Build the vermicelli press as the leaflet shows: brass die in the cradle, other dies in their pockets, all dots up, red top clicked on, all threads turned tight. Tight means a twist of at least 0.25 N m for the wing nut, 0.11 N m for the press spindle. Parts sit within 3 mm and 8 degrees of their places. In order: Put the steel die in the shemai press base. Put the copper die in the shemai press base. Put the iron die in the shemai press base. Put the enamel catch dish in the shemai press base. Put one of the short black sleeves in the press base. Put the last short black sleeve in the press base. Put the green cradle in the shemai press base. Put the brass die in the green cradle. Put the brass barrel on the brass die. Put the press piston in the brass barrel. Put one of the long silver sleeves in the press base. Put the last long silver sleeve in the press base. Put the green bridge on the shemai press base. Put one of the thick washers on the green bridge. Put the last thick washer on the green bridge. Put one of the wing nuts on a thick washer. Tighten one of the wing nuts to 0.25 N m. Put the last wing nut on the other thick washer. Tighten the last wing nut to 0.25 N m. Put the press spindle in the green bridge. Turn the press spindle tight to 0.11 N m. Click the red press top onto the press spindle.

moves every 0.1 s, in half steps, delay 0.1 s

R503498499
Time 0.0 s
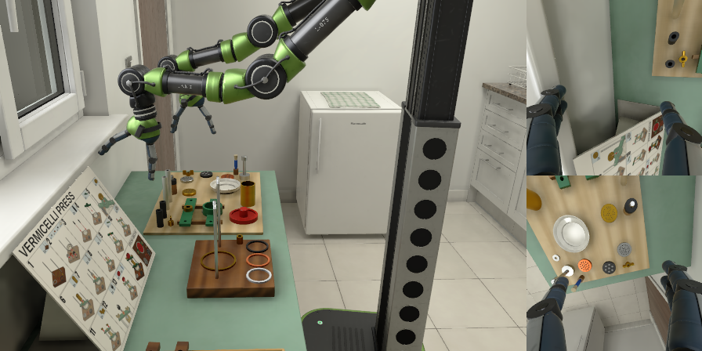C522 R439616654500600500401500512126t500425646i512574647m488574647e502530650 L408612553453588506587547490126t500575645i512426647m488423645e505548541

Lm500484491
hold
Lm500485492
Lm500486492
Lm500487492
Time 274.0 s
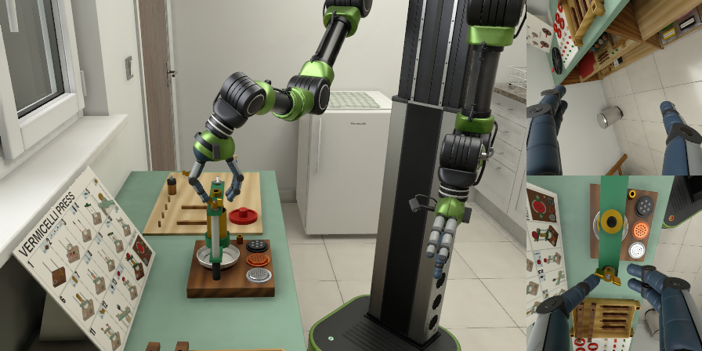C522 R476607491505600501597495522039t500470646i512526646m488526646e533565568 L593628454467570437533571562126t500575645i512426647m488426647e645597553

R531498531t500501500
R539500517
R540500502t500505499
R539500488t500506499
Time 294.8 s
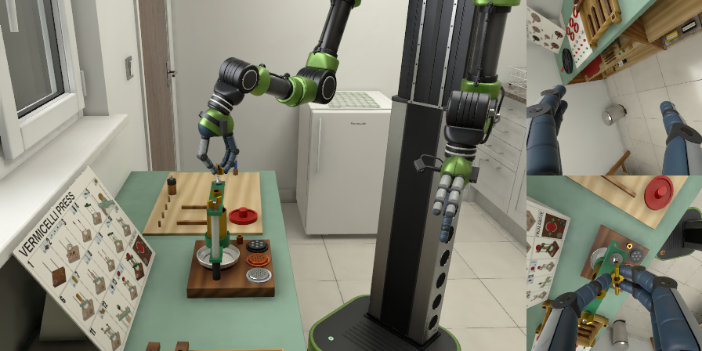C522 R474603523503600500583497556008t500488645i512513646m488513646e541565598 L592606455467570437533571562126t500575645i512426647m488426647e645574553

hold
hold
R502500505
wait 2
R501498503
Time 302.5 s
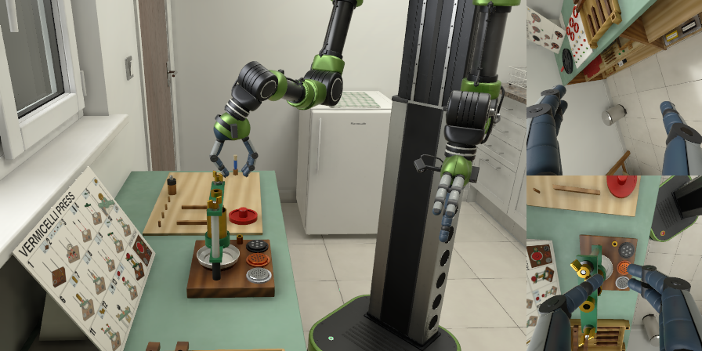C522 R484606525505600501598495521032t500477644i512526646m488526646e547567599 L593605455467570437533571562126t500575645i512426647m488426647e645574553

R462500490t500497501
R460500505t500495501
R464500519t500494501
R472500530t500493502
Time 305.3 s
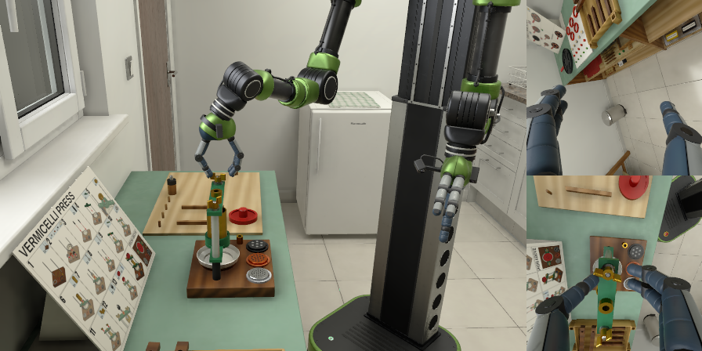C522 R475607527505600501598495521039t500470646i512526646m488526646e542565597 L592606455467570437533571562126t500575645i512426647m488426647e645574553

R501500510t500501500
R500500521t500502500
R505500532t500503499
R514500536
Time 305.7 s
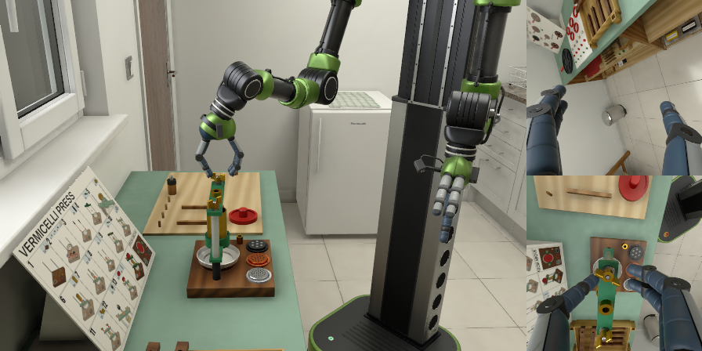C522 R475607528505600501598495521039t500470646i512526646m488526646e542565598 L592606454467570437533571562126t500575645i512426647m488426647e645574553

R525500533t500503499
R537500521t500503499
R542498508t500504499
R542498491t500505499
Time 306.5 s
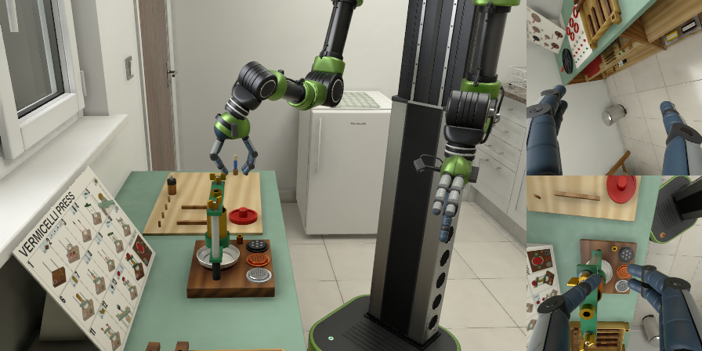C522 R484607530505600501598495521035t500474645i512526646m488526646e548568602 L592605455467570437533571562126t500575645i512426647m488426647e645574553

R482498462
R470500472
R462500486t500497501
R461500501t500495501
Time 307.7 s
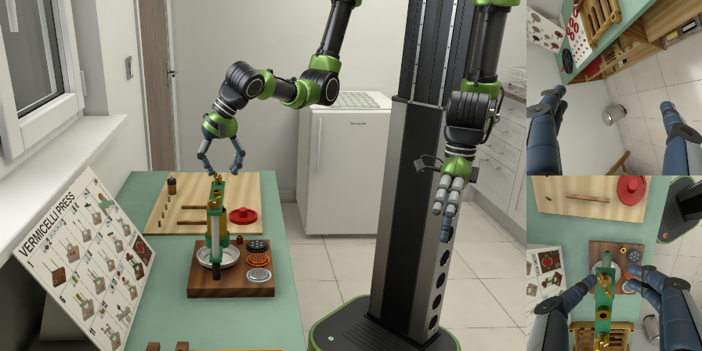C522 R477607532505600501598495521042t500467646i512526646m488526646e544566600 L592606455467570437533571562126t500575645i512426647m488426647e645574553

R542500499t500504500
R538500485t500506499
R532500472t500507499
R519498462t500508499
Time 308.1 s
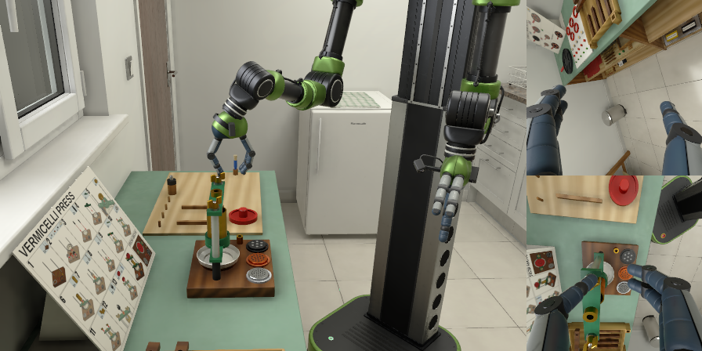C522 R483607532505600501598495521041t500468646i512526646m488526646e548568603 L592605455467570437533571562126t500575645i512426647m488426647e645574553

R505498459t500506499
R489498459t500504499 L502500501
R478498467t500501500
R466498479
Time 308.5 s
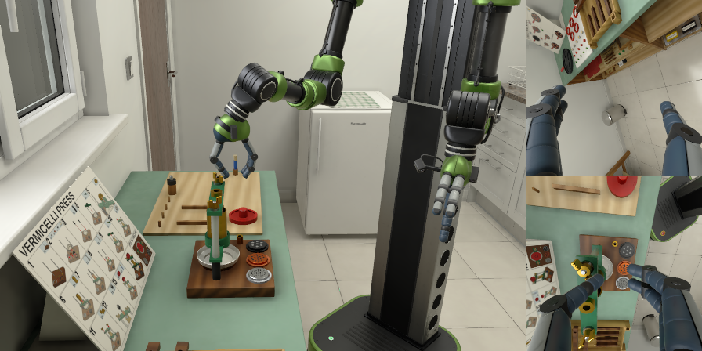C522 R483607525505600501598495521032t500477644i512526646m488526646e546566599 L593606455467570437533571562126t500575645i512426647m488426647e645574553

R461500492t500497501
R460500510t500495501
R465500521t500493501
R474500534t500492502
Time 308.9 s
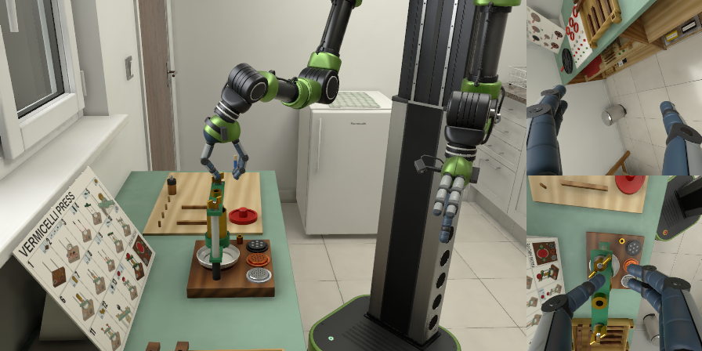C522 R477607524505600501598494521030t500479644i512526646m488526646e543564595 L593606455467570437533571562126t500575645i512426647m488426647e645574553

R485498542t500492502
R503498543t500494501
R514500540
R518500529
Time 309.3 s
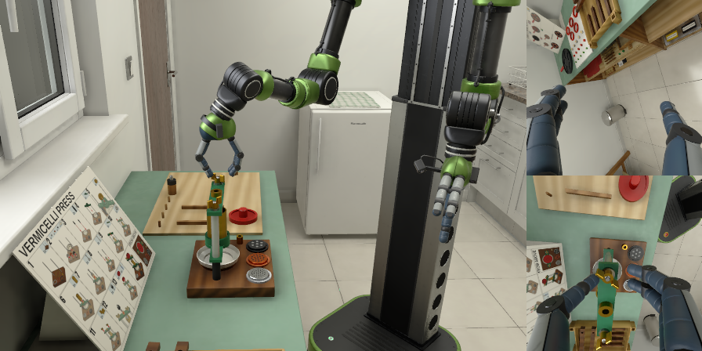C522 R475607529505600501598495521040t500469646i512526646m488526646e543565598 L592606455467570437533571562126t500575645i512426647m488426647e645574553

Rt500502500
R500498504
R489496491500496500500t500505499
R476490473500486500500t500506499
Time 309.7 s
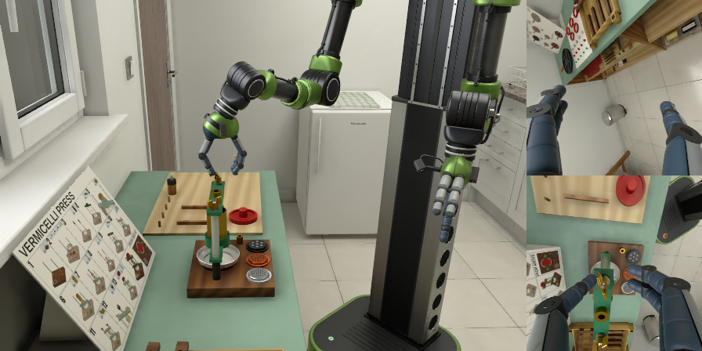C522 R476607532505600501598495521041t500468646i512526646m488526646e545567601 L592606455467570437533571562126t500575645i512426647m488426647e645574553

R474486465500482500500t500505499
R481488473500484500500t500502500
hold
hold
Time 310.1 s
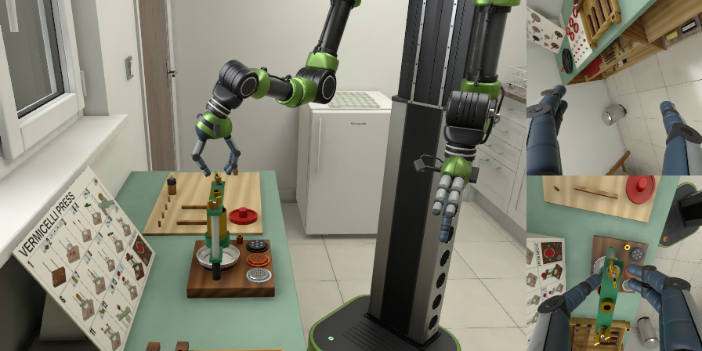C522 R473606527505600502595494530036t500473645i512526646m488526646e541564597 L592606455467570437533571562126t500575645i512426647m488426647e645574553

hold
hold
hold
hold
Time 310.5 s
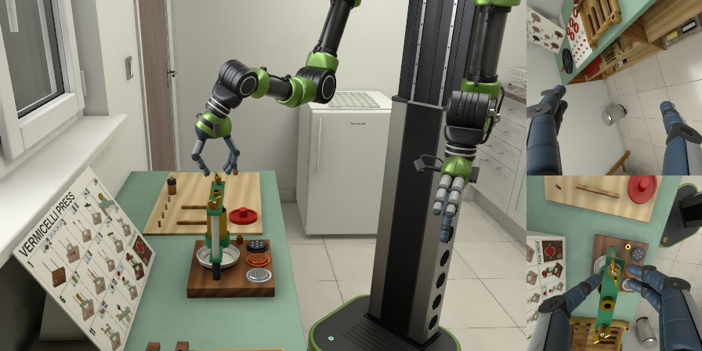C522 R472605526505600501595495530036t500473646i512526646m488526646e541564597 L593606455467570437533571562126t500575645i512426647m488426647e645574553

hold
R502508501t500505500i500496500m500495500
R502516501
R502522504t500505500i500496500
R501522503t500505500i500496500m500495500
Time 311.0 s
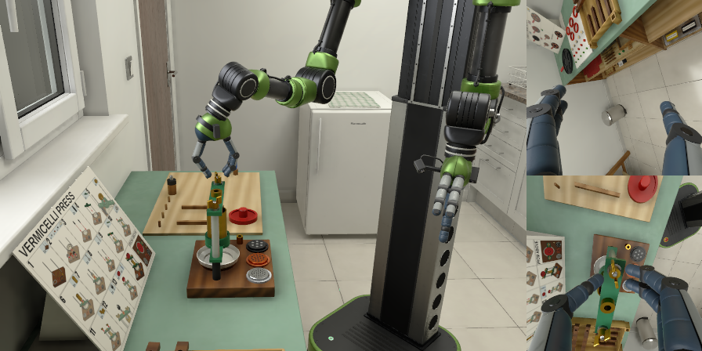C522 R473607526505600502595495530028t500477646i512523646m488522646e541564597 L592606455467570437533571562126t500575645i512426647m488426647e645574553

R501516503t500505500i500496500
Rt500505500i500496500m500496500
Rt500505500i500496500m500495500
Rt500505500i500496500
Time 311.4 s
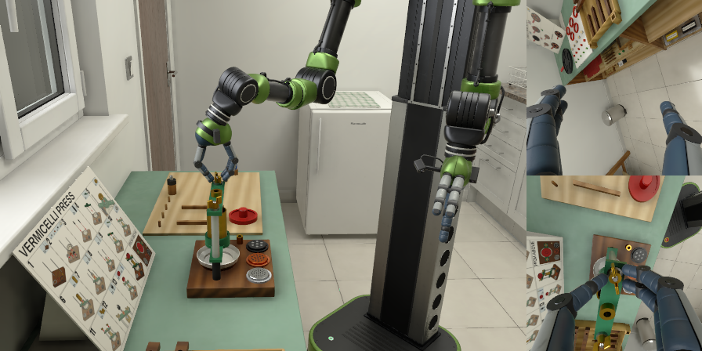C522 R472610526505600502595495530018t500483646i512519646m488518646e541564597 L592606455467570437533571562126t500575645i512426647m488426647e645574553

Rt500505500i500496500m500495500
Rt500500499i500496500m500495500
Ri500496500m500495500
R502498501500506500500i500496500m500501500
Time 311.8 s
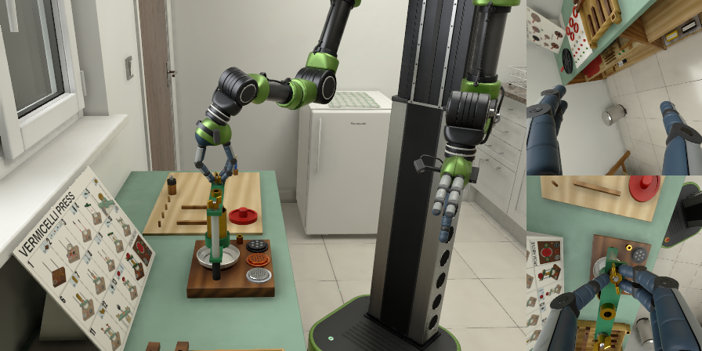C522 R472610526505600501595495530012t500485646i512514646m488513647e541564597 L592606455467570437533571562126t500575645i512426647m488426647e645574553

R501498503500528500500i500496501m500501500
R501498503500554500500i500499500
R501498503500572500500t500510496i500493497m500490497
R501498503502580501500t500517492i500488494m500484494
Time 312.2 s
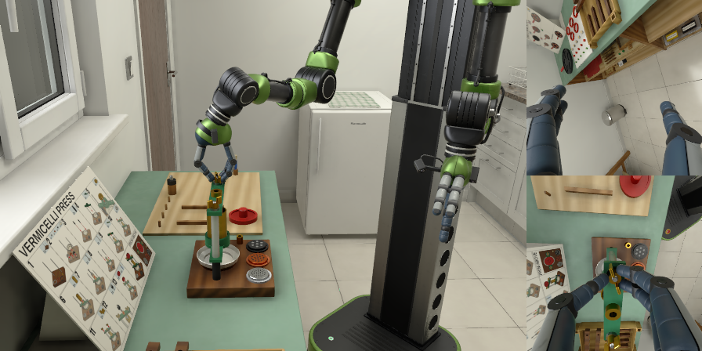C522 R473610527506600500599494512011t500484645i512511647m488514647e541564596 L592606455467570437533571562126t500575645i512426647m488426647e645574553

R501498503502582501500t500519491i500487494m500481492
R501496503502584501500t500521490i500486494m500480491
R501496503499584502500t500522488i500485492m500477489
R501496503499584502500t500525486i500483491m500475487
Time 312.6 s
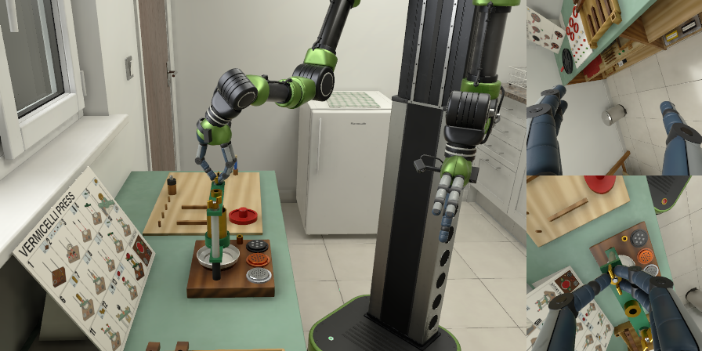C522 R473610527505600498593494464006t500487644i512508645m488512647e539561591 L592606455467570437533571562126t500575645i512426647m488426647e645574553

R501496503500584500500t500526486i500483491m500474487
R502496501500580500500t500524486i500486493m500473486
R500498500500568500500t500523487m500472485
R500502500500554500500i500484492m500474487
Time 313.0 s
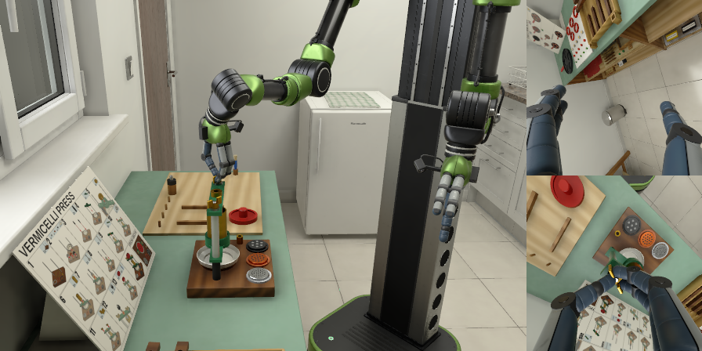C522 R473610527503600496567495426000t500493641i512506644m488513647e535557586 L593606455467570437533571562126t500575645i512426647m488426647e645574553

R500502500501542498500
R500502500501536498500
R500502500498524499500
hold
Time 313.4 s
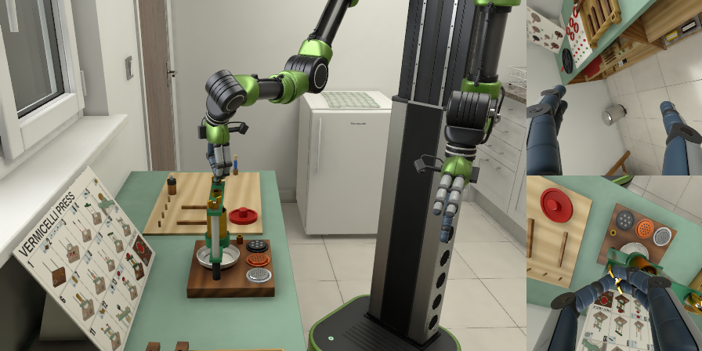C522 R473609527502600497546496411000t500493641i512505644m488513647e532554583 L593606455467570437533571562126t500575645i512426647m488426647e645574553

hold
R499502502498502499500
hold
hold
hold
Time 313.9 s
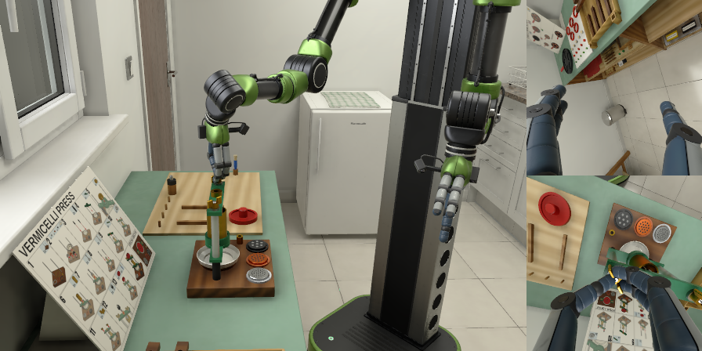C522 R473609527502600496543496410000t500493641i512505644m488513648e532553582 L593606455467570437533571562126t500575645i512426647m488426647e645574553

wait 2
R499500502t500515492i500489494m500478489
R500500500498498499500t500499500i500505500m500495496
R499498502498494499500t500478504i500524503m500515499
R499496502498486499500t500471505i500530503m500522499
R499494502498476499500t500469504i500529503m500523500
R501488503498466499500t500485501i500514500m500513500
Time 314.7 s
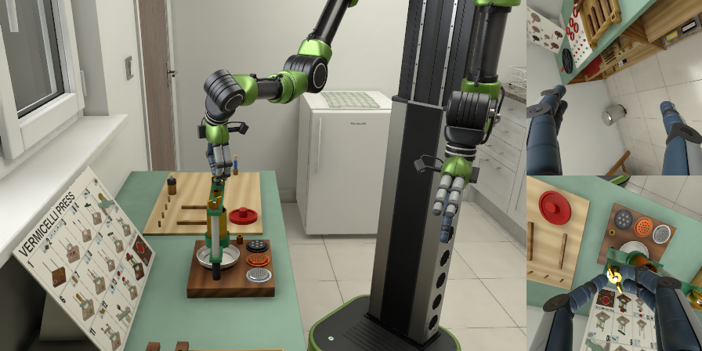C522 R473609527502600496545495411030t500476644i512522646m488524647e532554582 L592606455467570437533571562126t500575645i512426647m488426647e645574553

R503484502500460500500t500496500i500505500m500504500
R502482504500456500500
R501480503499454502500
R498480503500454500500t500501500
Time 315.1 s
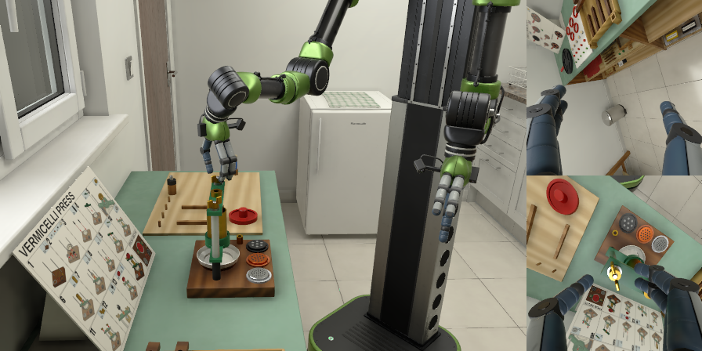C522 R473607527504600496563495423057t500462645i512536647m488536647e534556584 L592606455467570437533571562126t500575645i512426647m488426647e645574554

R489474515500458500500
R475470527500466500500
R453486554500474500500
R433508577499482502500
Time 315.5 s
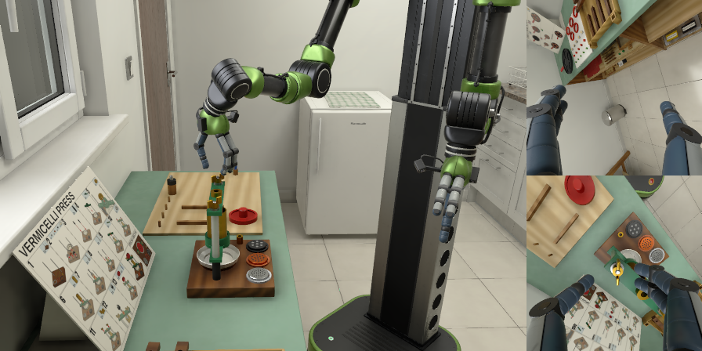C522 R471603529505600497580495441056t500463645i512536647m488536647e535558588 L592606455467570437533571562126t500575645i512426647m488426647e645574553

R423528596499486502500
R423540604499488502500
R428542606500488500500
R435544610502490501500
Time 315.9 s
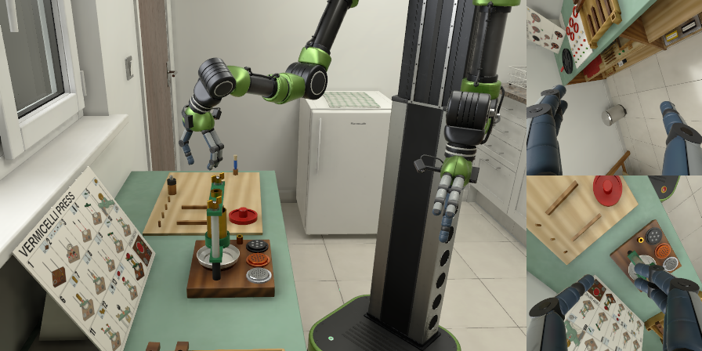C522 R459606543505600497586495449056t500463645i512536647m488536647e533561595 L592606455467570437533571562126t500575645i512426647m488426647e645574553

R440544613501490503500
R444544615501488503500
R447544617499488502500
R449544618499488502500
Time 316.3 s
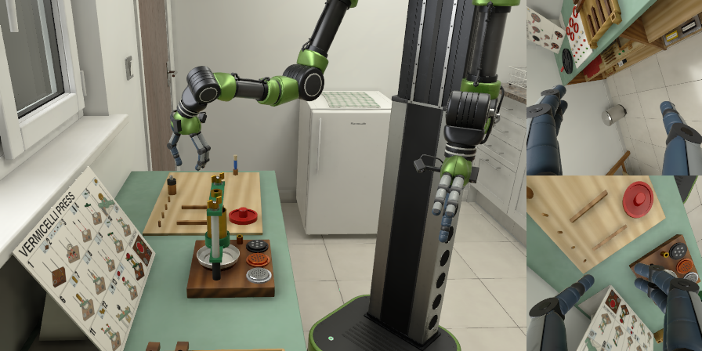C522 R448614562505600498589495455056t500463645i512536647m488536647e532564604 L592606455467570437533571562126t500575645i512426647m488426647e645574553

R453544620501488503500
R454544619501488503500
R454544619502490501500
R452544618501490503500
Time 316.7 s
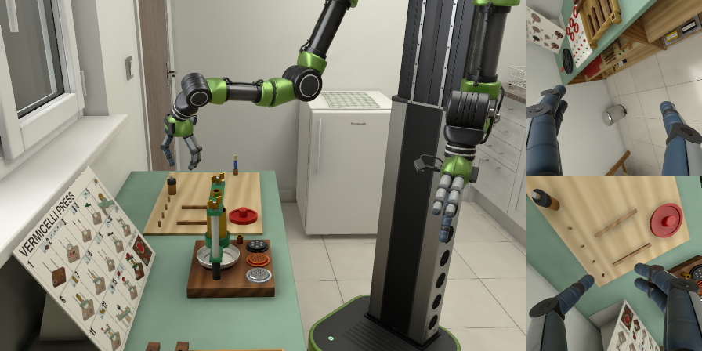C522 R440622582504600498592495462056t500463645i512536647m488536647e532566613 L592606455467570437533571562126t500575645i512426647m488426647e645574553

R454544619501488503500
R454544619501488503500
R455546617499488502500
R456548615499488502500
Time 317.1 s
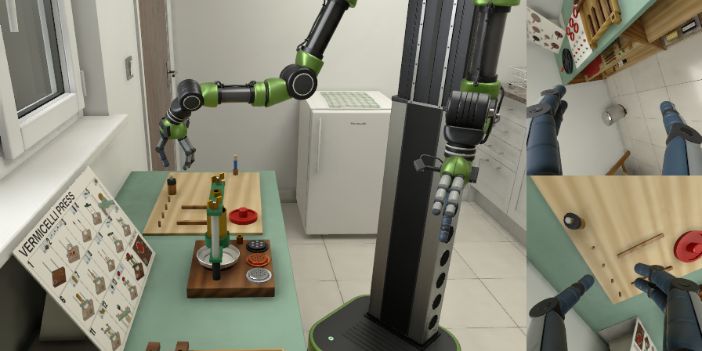C522 R431630602504600499595496468056t500463645i512536647m488536647e529565619 L592606455467570437533571562126t500575645i512426647m488426647e645574553

R459552610499490502500
R463552598502490501500
R473548572
R483538546
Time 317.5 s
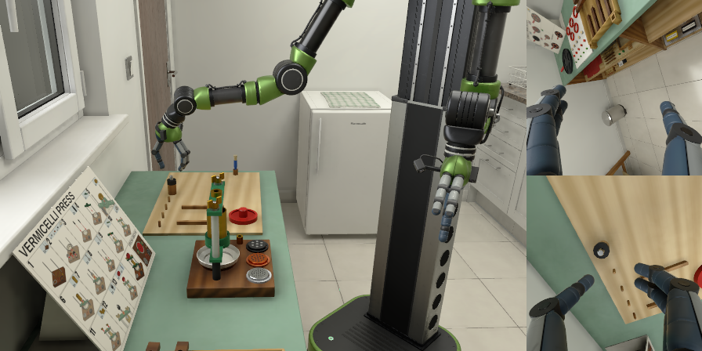C522 R424639621504600499597496474056t500463645i512536647m488536647e522562625 L592606455467570437533571562126t500575645i512426647m488426647e645574553

R494524522
hold
hold
R502496501499500502500
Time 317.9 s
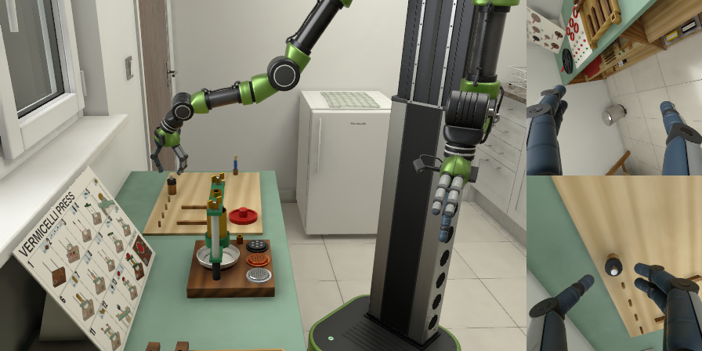C522 R421644626504600500597496476056t500463645i512536647m488536647e518560627 L592606455467570437533571562126t500575645i512426647m488426647e645574553

hold
R502498501
hold
hold
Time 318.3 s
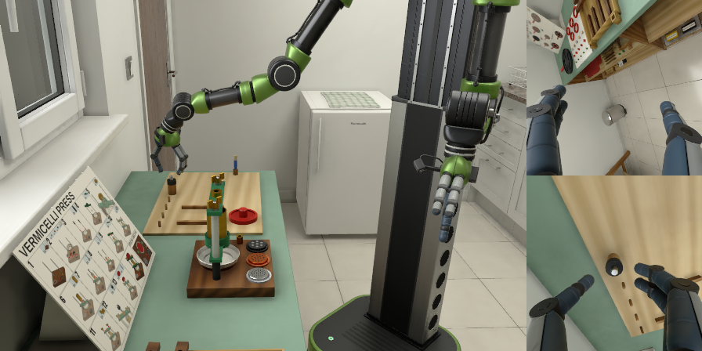C522 R421644626504600499597496476056t500463645i512536647m488536647e519560627 L592606455467570437533571562126t500575645i512426647m488426647e645574553

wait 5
R503496499
R504496498
hold
hold
hold
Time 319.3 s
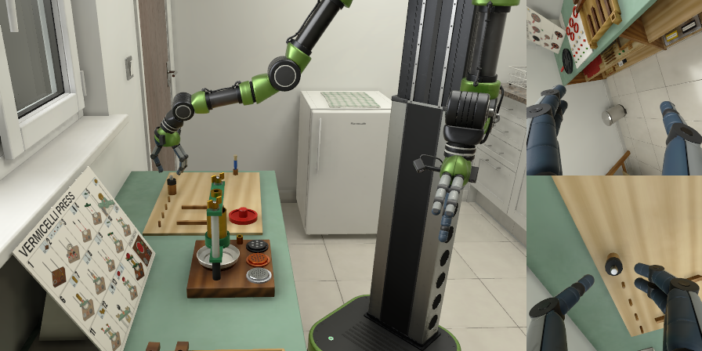C522 R421644626503600499597496476056t500463645i512536647m488536647e519560627 L592606455467570437533571562126t500575645i512426647m488426647e645574553

R502512501t500504500i500496500m500496500
R502526501t500505500i500495500m500495500
R503536499t500505500i500495500m500495500
R503540499t500505500i500495500m500495500
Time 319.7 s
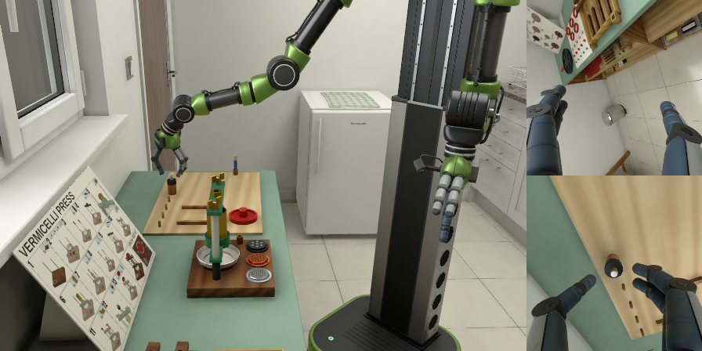C522 R422647626504600499597496476049t500467646i512533647m488532647e518560627 L592606455467570437533571562126t500575645i512426647m488426647e645574553

R503540499502498501500t500505500i500495500m500495500
R504536500t500505500i500495500m500495500
R503522499t500505500i500495500m500495500
Rt500505500i500495500m500495500
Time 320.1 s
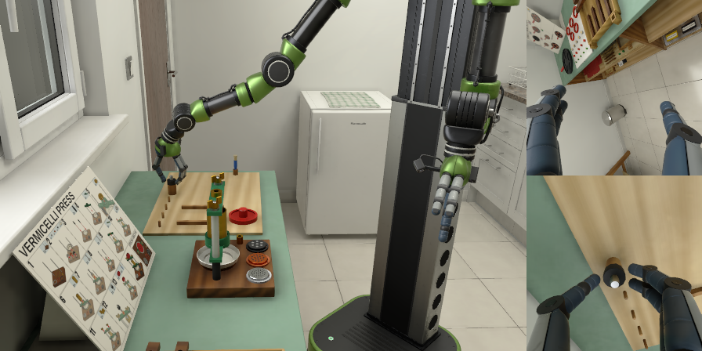C522 R422654626504600500597496476038t500472646i512527647m488527647e514557626 L592606455467570437533571562126t500575645i512426647m488426647e645574553

Rt500505500i500495500m500495500
Rt500505500i500495500m500495500
Rt500505500i500495500m500495500
Rt500501500i500495500m500495500
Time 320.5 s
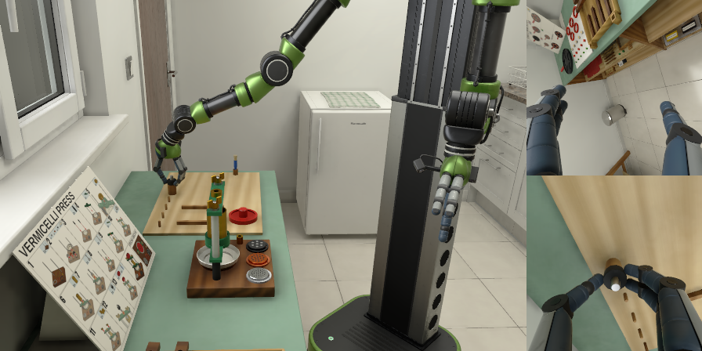C522 R422655626503600500597497476027t500478646i512522647m488521647e513556626 L592606455467570437533571562126t500575645i512426647m488426647e645574553

Ri500500499m500495500
Rt500504499i500497499m500498499
Rt500510497i500494498m500495498
Rt500514495i500491497m500493497
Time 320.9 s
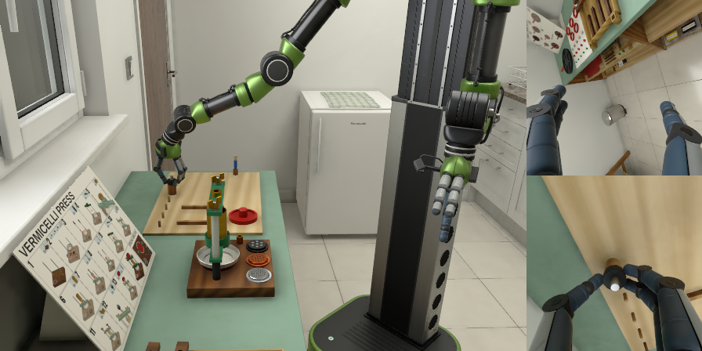C522 R422655626503600500597497476025t500478646i512521647m488519647e513556626 L592606455467570437533571562126t500575645i512426647m488426647e645574553

Rt500511496i500492498m500494498
hold
Rt500509497
Rm500493498
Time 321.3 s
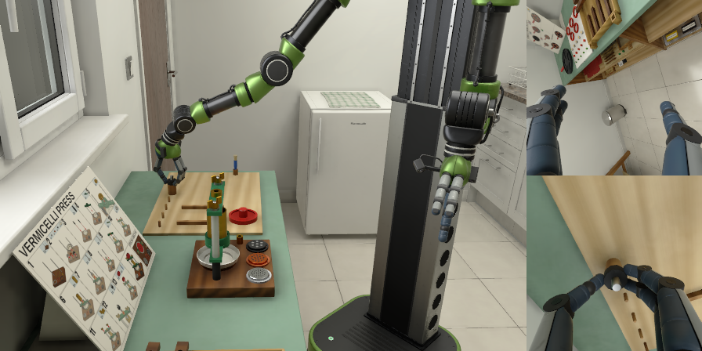C522 R422655626503600500597497476023t500480645i512521647m488519647e513556626 L592606455467570437533571562126t500575645i512426647m488426647e645574553

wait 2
R503482499
R504464500
R503446499
R505438496
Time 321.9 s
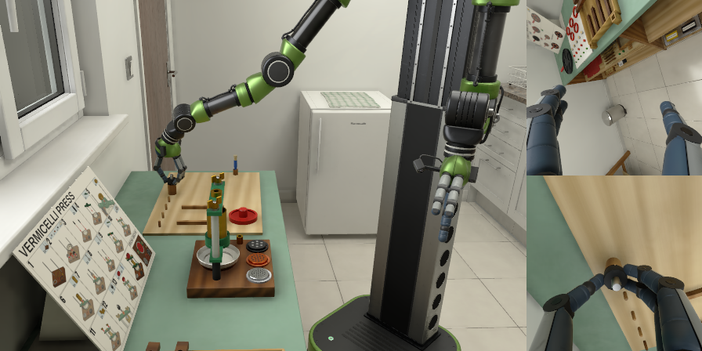C522 R422653626503600500597497476023t500479645i512521647m488519647e514558626 L592606455467570437533571562126t500575645i512426647m488426647e645574553

R510432474498496499500
R517432445498492499500t500510497i500491497m500492497
R526434414500486500500t500512496i500490497m500491497
R531438393500482500500t500513496i500489497m500490497
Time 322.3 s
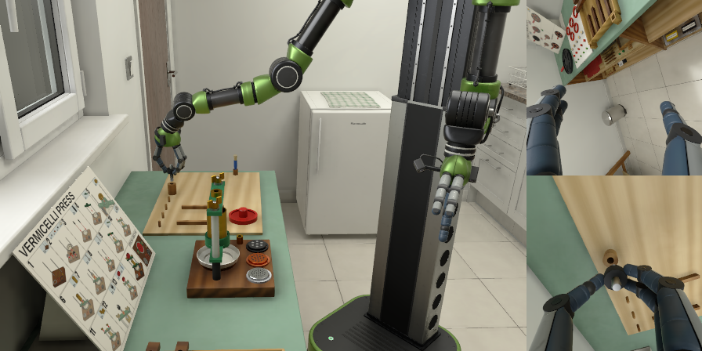C522 R423642622503600499598497478023t500479645i512521647m488519647e521562625 L592605455467570437533571562126t500575645i512426647m488426647e645574553

R536442380500480500500
R536444376498480499500
R537448374499480497500
R537448374499480497500
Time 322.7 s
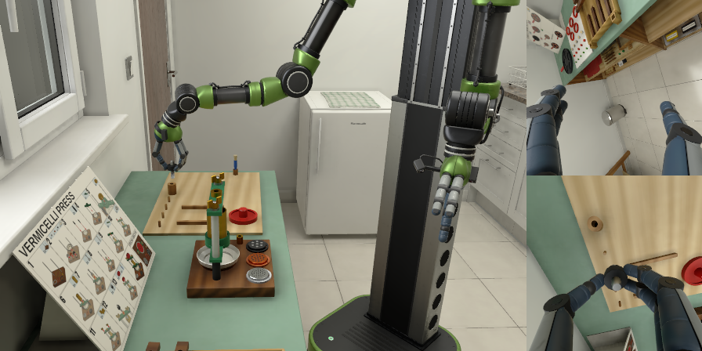C522 R428632603503600500599497489023t500480645i512521647m488519647e527565620 L592606455467570437533571562126t500575645i512426647m488426647e645574553

R537450374499480497500
R537450374498480499500
R537450374498480499500
R538450372498480499500
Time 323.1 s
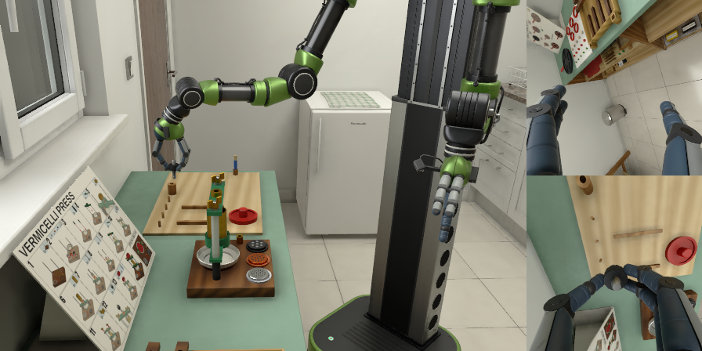C522 R433624581504600501600496501023t500480645i512521647m488519647e529564614 L592606455467570437533571562126t500575645i512426647m488426647e645574553

R538450372498480499500
R537450374498480499500
R539450375498480499500
R543450375499480497500
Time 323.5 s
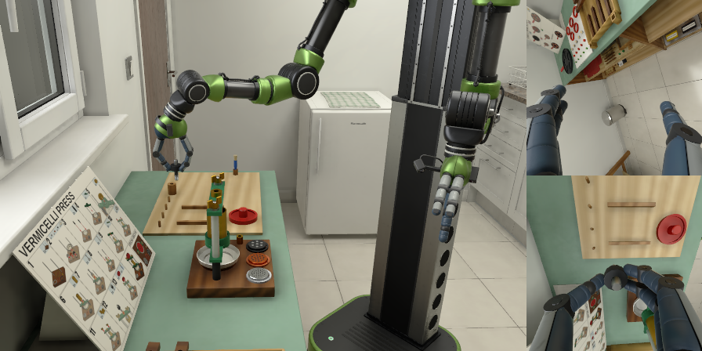C522 R439616559504600501599496513023t500480645i512521647m488519647e529562606 L592606455467570437533571562126t500575645i512426647m488426647e645574553

R550450379501480498500
R555450382501480498500
R563450384498480499500
R572450389498480499500
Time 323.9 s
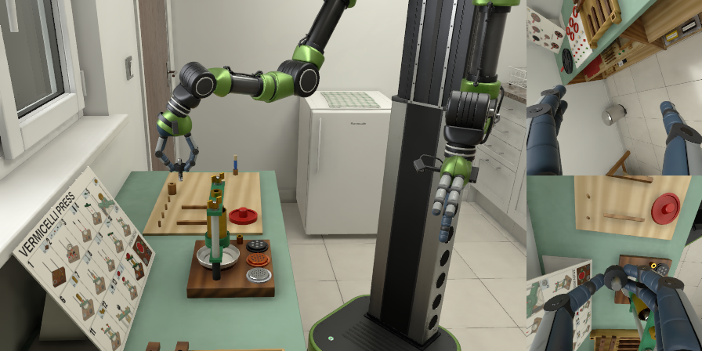C522 R447608538505600502597495524023t500480645i512521647m488519647e528559596 L592606455467570437533571562126t500575645i512426647m488426647e645574553

R581450397498480499500
R590454406500480500500
R593462413501480498500
R590472422499482497500
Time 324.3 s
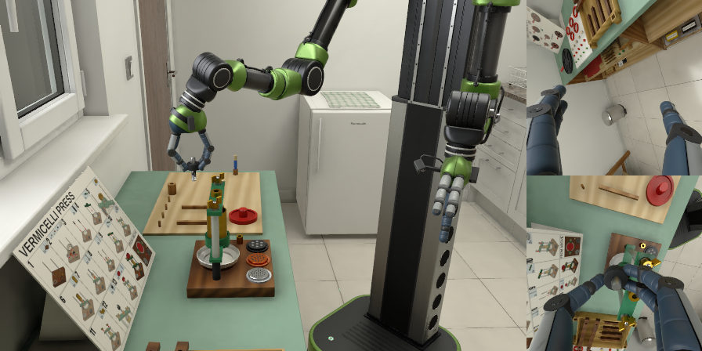C522 R460600520505600502593495536023t500480645i512521647m488519647e531556588 L592606455467570437533571562126t500575645i512426647m488426647e645574554

R570490441499486497500
R549506461
R526512483
hold
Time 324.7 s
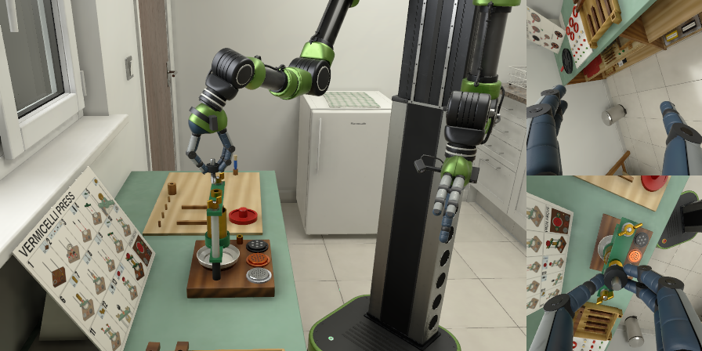C522 R472597508506600503590494544023t500480645i512521647m488519647e535556584 L593606455467570437533571562126t500575645i512426647m488426647e645574554

hold
R501498503
Rt500512496i500488496m500490496
hold
